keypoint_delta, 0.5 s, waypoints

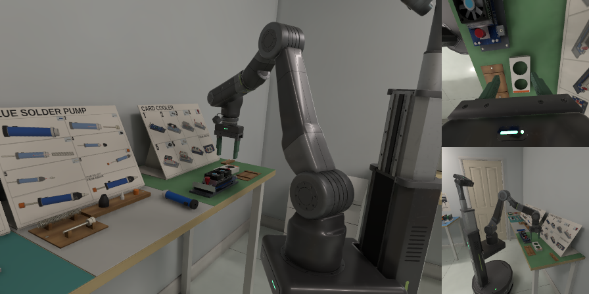R 46 271 1200, 0 100 0, -85 0 53, 68. Base. Camera 360, 2 20 98, 100 -8 0

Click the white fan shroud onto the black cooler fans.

R504530532500499500501499501 B500500500
